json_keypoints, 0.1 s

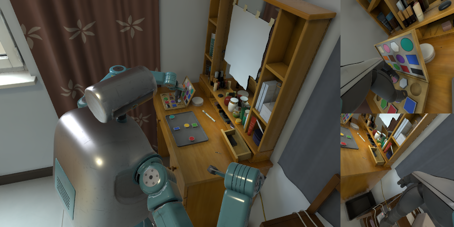R 332 -436 226, 0 0 -100, 100 0 0, 96, tips 15 -12 123, 21 106 124, 4 106 125. L 688 273 41, 0 0 -100, -87 -49 0, 23, tips 15 -20 124, 15 -74 126, 7 -43 73. Base. Camera -105 -576 877, 50 58 -64, 76 -65 0
{"right": {"points": [332.0, -436.0, 346.2, 273.9, -436.1, 226.3, 389.9, -436.1, 226.2], "thumb": [15.0, -12.0, 123.1], "index": [21.2, 105.6, 124.3], "middle": [4.0, 106.3, 125.3]}, "left": {"points": [687.9, 272.6, 160.8, 669.5, 262.3, 40.8, 707.0, 283.3, 40.9], "thumb": [15.3, -20.4, 124.3], "index": [15.0, -73.6, 125.8], "middle": [6.5, -43.2, 73.3]}, "base": [0.0, 0.0, 0.000]}

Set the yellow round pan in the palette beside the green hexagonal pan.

{"right": {"points": [331.9, -435.7, 346.3, 273.9, -435.9, 226.4, 389.9, -435.9, 226.3]}, "left": {"points": [674.4, 273.7, 163.8, 654.4, 266.2, 43.8, 695.3, 281.3, 43.9], "thumb": [15.6, -20.0, 124.3], "index": [15.1, -74.0, 125.8], "middle": [6.5, -43.2, 74.3]}, "base": [0.1, -0.1, 0.000]}
